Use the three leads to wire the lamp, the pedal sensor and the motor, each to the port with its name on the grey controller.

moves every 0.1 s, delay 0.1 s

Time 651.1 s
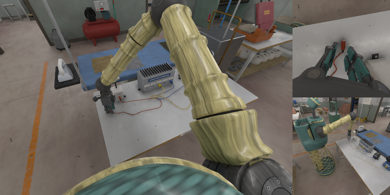C546 R439673386496600500504500600030e519524376 E474547

R500512500500500500470
R500507501
R500502503
hold
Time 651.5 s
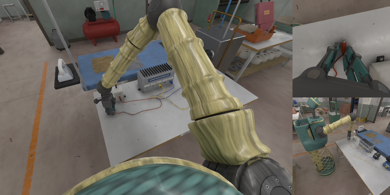C546 R439677386496600500505500600014e517527377 E474547

hold
hold
hold
hold
R500489500e506495500
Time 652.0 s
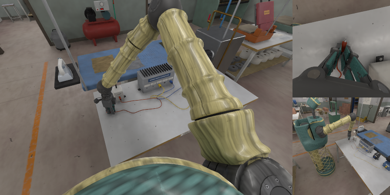C546 R439677387496600500505500600011e517527377 E474547

R503477500500501500500e513486498
R517473502500507500500e520477495
R532477502500513500500e527474494
R543483504500517500500
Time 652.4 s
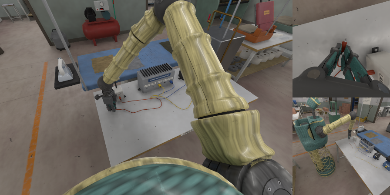C546 R444669387496600501512499599011e522521376 E474547

R549490505499519500500
R550493506499520500500e530480494
R550493506500521499500e529481493
R550493508500520499500
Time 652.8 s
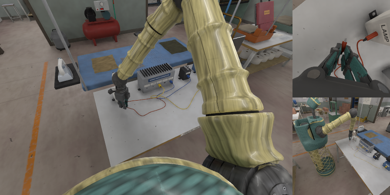C546 R465664389495600502540500591011e535511373 E474547

R550495511500519499500
R549496515500518500500
R547497518500517500500e532493496
R545498521500516499500e534498498
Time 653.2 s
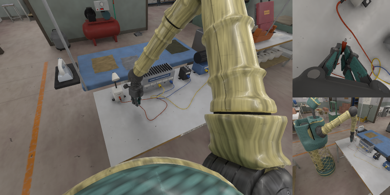C546 R487662395496600503565501576011e548504369 E474547

R544500525500515499500
R543501528500514500500
R541501531501512500500
R539501532501512499500e530509500
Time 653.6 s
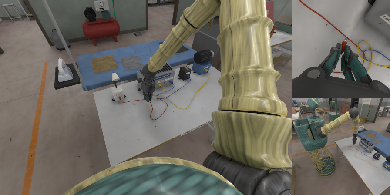C546 R506662406496600503580501560011e564504369 E474547

R538502533500512499500e530512501
R537503532500511500500e527512501
R532503530501509500500e522511501
R518507525501506500500
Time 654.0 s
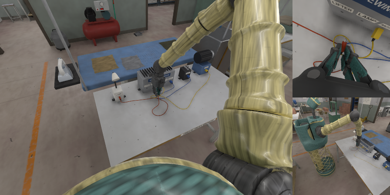C546 R523663420497600504589501545011e577509369 E474547

R504510518
R497507510501501499500
hold
hold
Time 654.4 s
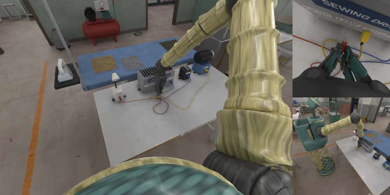C546 R526667427498600505591500541011e579514371 E474547

hold
hold
hold
R493499507499500500500
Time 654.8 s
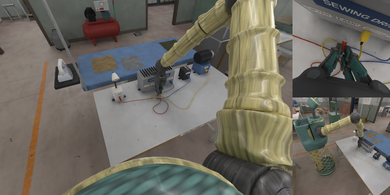C546 R526667427498600505591500541011e579514371 E474547

R487499514
R487501514
R490502511500500500500
R494501507
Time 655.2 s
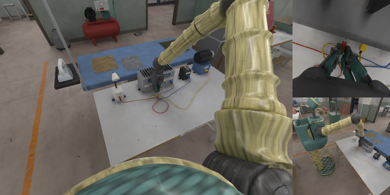C546 R522667432498600504591500541011e576517373 E474547

R497501503
R497501503
R497500505
hold
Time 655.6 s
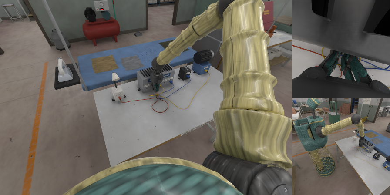C546 R520667434498600504591500541011e575518375 E474547

hold
hold
R497501507
R496501508
R495501509
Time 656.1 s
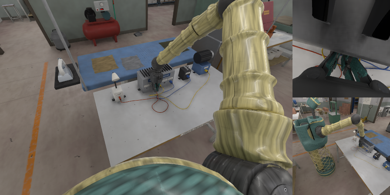C546 R520667434498600503591500541011e575519375 E474547

hold
hold
hold
R497501505e502506502
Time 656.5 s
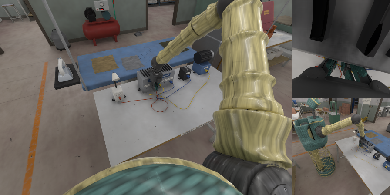C546 R520667435498600504591500541011e574519375 E474547

R496501507
R496501507
hold
R496501507
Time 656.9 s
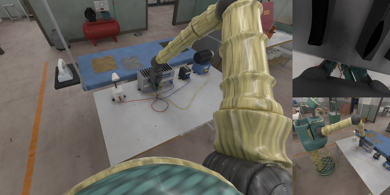C546 R519667436498600503591500541011e575520376 E474547

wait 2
R496502507502500501500
R496502507503500502500
R495502507502501501500
R495501507500502500500
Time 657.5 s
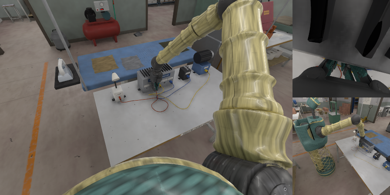C546 R519667436498600504591501541011e575520376 E474547

R495501508500500500500
R496501508500498500500
R497501508501497501500
R497501508502497501500
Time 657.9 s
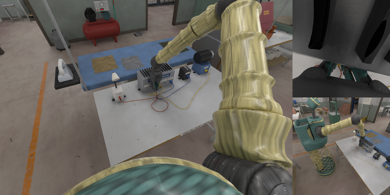C546 R519666436499600502591500541011e574520376 E474547

R496501508502499501500
R495501507501501501500
hold
hold
